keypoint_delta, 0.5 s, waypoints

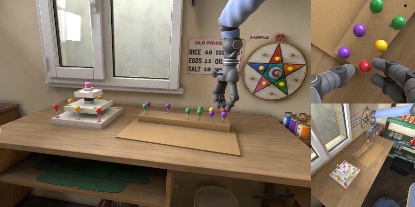R 318 238 861, -1 100 0, -27 0 96, 28, tips 0 -26 177, 15 24 178, -15 24 178. Base. Camera 1196, 1 26 96, 100 -2 0

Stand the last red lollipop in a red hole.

R499520499500501501500501501t500500500i500500500m500500500 B500500500
